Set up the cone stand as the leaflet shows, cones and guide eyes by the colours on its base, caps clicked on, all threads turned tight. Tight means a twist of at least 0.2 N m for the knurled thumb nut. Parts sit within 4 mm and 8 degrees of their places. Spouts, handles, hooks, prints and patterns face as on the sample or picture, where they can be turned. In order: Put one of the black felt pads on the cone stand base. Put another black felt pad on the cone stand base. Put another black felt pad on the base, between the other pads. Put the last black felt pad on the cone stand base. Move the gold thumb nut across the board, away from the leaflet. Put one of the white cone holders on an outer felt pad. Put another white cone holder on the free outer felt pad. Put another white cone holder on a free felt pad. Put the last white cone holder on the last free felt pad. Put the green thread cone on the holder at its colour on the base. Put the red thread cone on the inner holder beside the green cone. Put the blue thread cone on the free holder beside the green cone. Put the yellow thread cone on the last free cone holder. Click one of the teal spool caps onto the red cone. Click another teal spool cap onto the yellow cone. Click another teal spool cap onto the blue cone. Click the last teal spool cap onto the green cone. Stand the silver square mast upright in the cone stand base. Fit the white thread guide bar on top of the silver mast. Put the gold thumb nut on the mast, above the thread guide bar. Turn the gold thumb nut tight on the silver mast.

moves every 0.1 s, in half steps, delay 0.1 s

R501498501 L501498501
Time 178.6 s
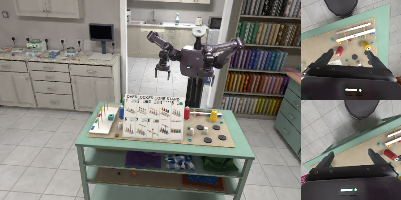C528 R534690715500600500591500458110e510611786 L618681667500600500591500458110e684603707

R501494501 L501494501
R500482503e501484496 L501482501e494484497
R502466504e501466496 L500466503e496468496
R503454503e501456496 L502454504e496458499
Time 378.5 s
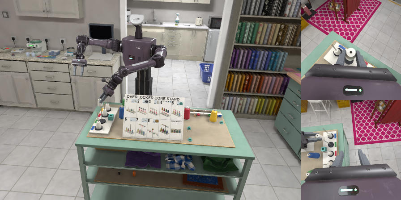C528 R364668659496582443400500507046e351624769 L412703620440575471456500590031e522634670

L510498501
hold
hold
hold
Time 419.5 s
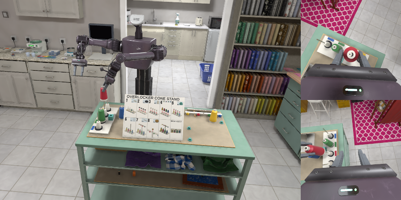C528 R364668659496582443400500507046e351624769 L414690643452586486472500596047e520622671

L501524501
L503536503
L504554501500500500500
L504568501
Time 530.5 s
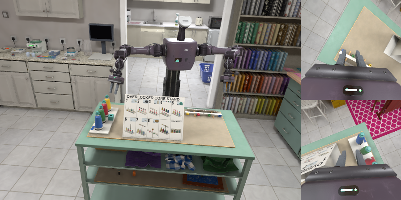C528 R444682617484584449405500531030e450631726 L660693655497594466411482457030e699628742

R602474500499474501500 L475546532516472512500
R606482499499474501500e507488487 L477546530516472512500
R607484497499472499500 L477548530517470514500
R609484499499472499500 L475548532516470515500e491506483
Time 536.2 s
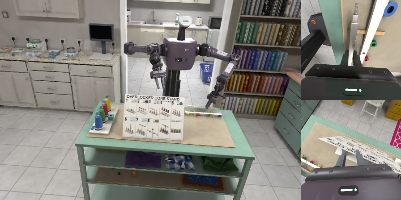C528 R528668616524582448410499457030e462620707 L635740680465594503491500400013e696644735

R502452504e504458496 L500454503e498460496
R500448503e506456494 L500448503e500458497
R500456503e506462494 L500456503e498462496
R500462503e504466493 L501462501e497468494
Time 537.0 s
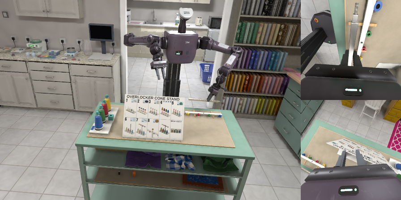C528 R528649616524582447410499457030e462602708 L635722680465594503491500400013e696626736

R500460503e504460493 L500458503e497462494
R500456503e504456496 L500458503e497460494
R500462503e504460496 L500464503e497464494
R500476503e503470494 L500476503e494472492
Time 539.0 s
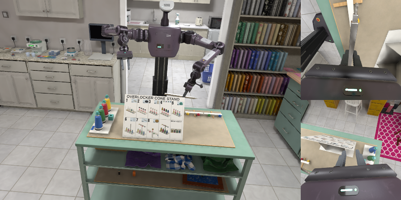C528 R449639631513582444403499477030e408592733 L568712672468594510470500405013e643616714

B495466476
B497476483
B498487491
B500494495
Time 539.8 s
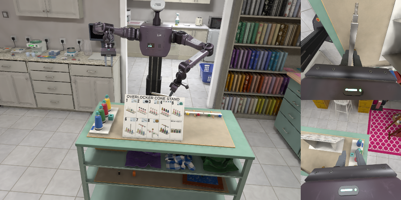C528 R418639641506582443401498487030e384592747 L539712669468594514461500408013e615616705

B505449464
B505446462
B505447462
B505450464
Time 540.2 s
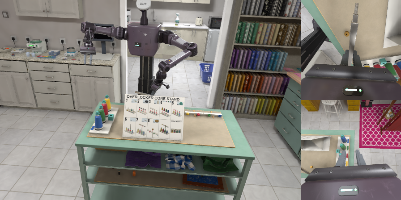C528 R379640653501582442400500498030e357592763 L503712668471594517451500413013e582616694

B504455468
B503463474
B503472480
B502484488
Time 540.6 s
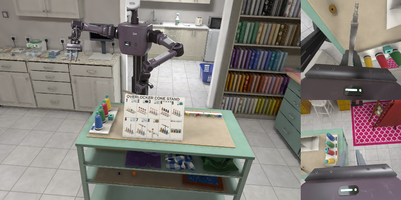C528 R352640665496582442400499506030e339592777 L477712670472594519444500417013e557616689

hold
hold
hold
hold
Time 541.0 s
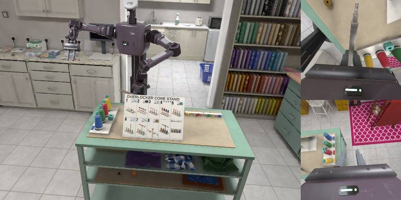C528 R352639665495582442400499506030e337592777 L477712669471594520444500417013e556616689

hold
hold
hold
hold
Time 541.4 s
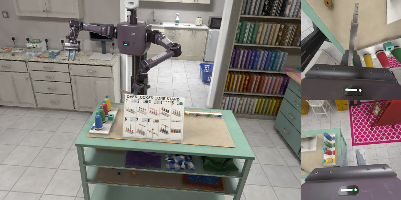C528 R350640666496582442400499507030e337592778 L475712670472594520444500417013e555616689

hold
hold
L499494499496504502500
L491490495490508504500
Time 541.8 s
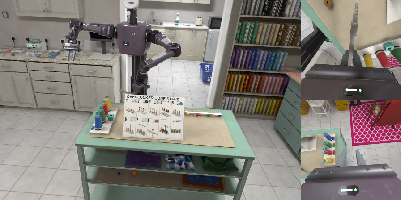C528 R351639666495582442400499507030e337592778 L475712670472594519443499418013e555616689

L483484489483512509500
L478478485478518512500
L476474482475520515500
L474474481473520513500
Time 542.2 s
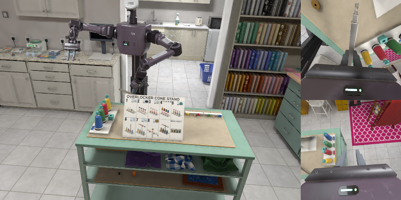C528 R350639666496582442400499507030e337592778 L471708666466594508434482427013e558614690

L474474481472520512500
L473474479471520511500
L473474479469518512500
L474472481469518512500
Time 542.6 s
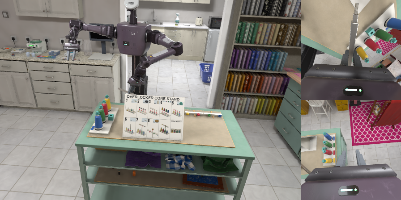C528 R351639666496582442400499507030e337592778 L464702660457590491426459447013e560613691

L474472481469518509500
L474472481468518508500
L474472481468516508500
L475472479469514506500e499496499
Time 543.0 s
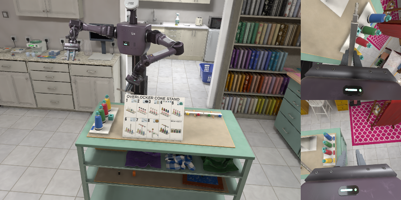C528 R351639666496582442400499507030e337592778 L458696656451584478423446466013e561613692

L475472479468514505500e496492496
L474472481466512504500e493498496
L474472481465510502500
L476472482463510501500
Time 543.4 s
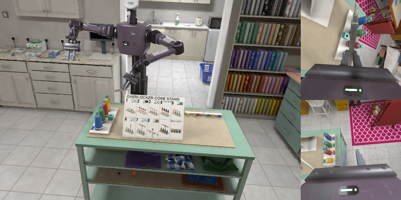C528 R351639666496582442400499507030e337592778 L452690651446575462422438489013e561612692

L477472481463510501500
L477470481465508499500
L477470481465504497500
L477470481463502495500
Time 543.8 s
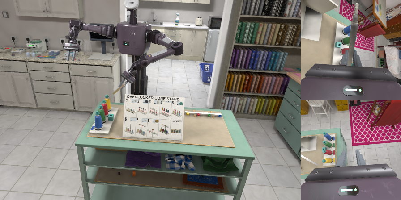C528 R351639666495582442400499507030e337592778 L447684646445563446421440510013e559614691

L477470481464502494500
L478470479464500494500
L478470479464496491500e458498477
L480472481464494488500
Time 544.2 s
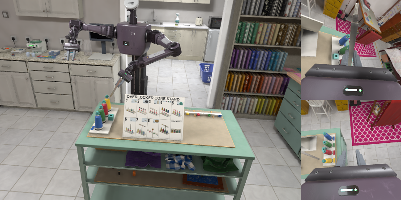C528 R351639666495582442400499507030e337592778 L442678641449550430417450525013e553614687

L480472481467492485500
L481476482470488482500
L483486481473484482500
L484504482475482479500
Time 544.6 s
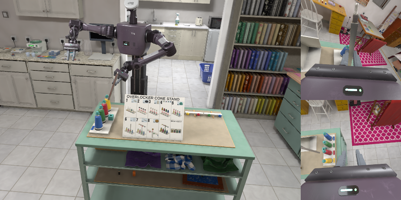C528 R350639666495582442400499507030e337592778 L437674636461538416409468527013e540613681

L484528482481482476500
L484548482485480475500
L485560483491478475500
L486564486497478475500
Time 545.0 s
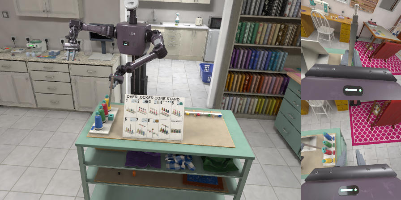C528 R350639666495582442400499507030e337592778 L433683632482533407402489515013e522621679

L491566492499484480500
L497560497500492489500
L503540500501496496500
L504520501
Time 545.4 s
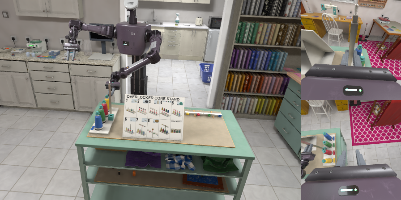C528 R350639666496582442400499507030e337592778 L431696630494534406400500507013e513630682

L503506503500500500500
hold
hold
L503496500
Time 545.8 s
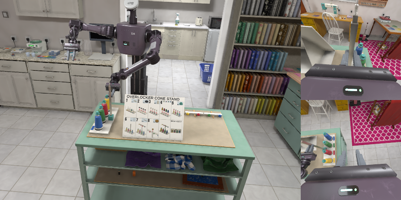C528 R350639666496582442400499507030e337592778 L431697630494534406400500507013e512631682

hold
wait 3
L504498501
hold
hold
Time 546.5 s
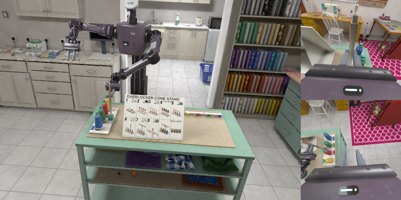C528 R350639666496582442400499507030e337592778 L431697630494534406400500507013e512631682

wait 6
L503500503
L500504503
L499508504
L500508503
L501508501
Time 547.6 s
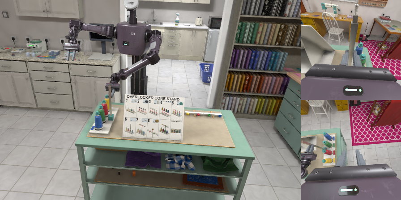C528 R350639666496582442400499507030e337592778 L431698631494534406400500507013e511632683

L501510501
L504510501
L503508500
L503508500
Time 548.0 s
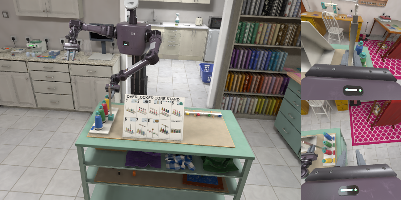C528 R350639666496582442400499507030e337592778 L431701631494534406400500507013e510632683

L503508500
L503510500
L504510501
L504510501
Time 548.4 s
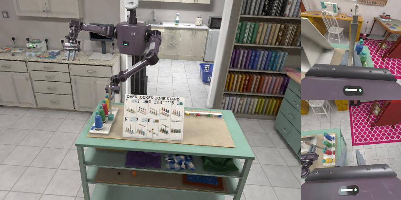C528 R350639666496582442400499507030e337592778 L431703630494535406400500507013e509633684

L501508501
L501508501
L503510500
L504510501
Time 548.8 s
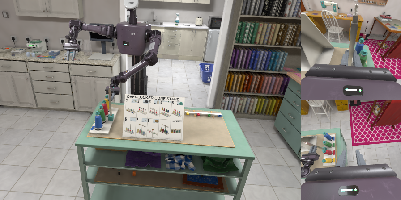C528 R350639666496582442400499507030e337592778 L430706631494534406400500507013e508634684

L504508501
L503508500500502500513
hold
hold
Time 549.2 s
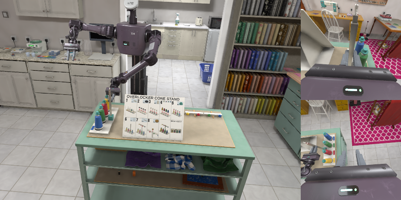C528 R350639666496582442400499507030e337592778 L431707630493535406400500507013e508635684

L503506500
hold
hold
hold
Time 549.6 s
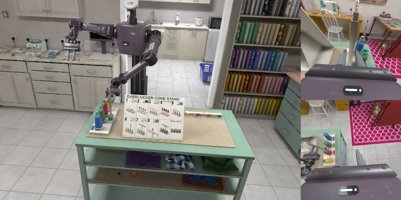C528 R350640666496582443400499507030e337592778 L431709630493535406400500507026e507635685

hold
hold
hold
hold
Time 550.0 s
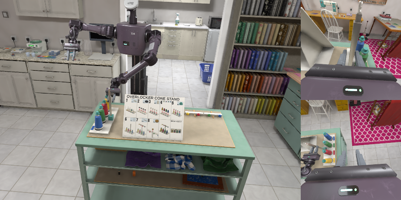C528 R350639666496582442400499507030e337592778 L431708630493534406400500507026e507635684

hold
hold
R503498503 L502498504
hold
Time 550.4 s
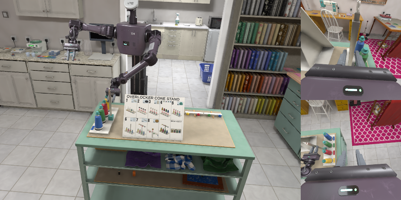C528 R350639666496582442400499507030e337592778 L431708630493534406400500507026e507635685

hold
hold
hold
L505492518
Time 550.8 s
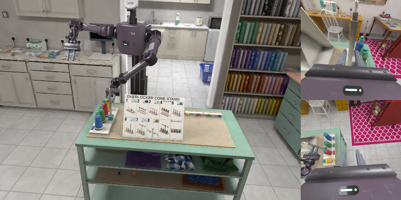C528 R350639666496582442400499507030e337592778 L430708631493534406400500507026e507635685

L509486537500498500500
L527482550501494501500
L551486554504488504500
L584502533510478507500
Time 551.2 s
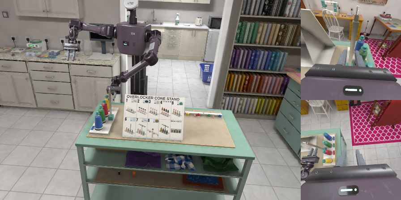C528 R350640666496582442400499507030e337592778 L434706639496536407400499504026e512634684

L609518507512472508500
L617526493513470510500
L616528494514470511500
L614528496514470508500
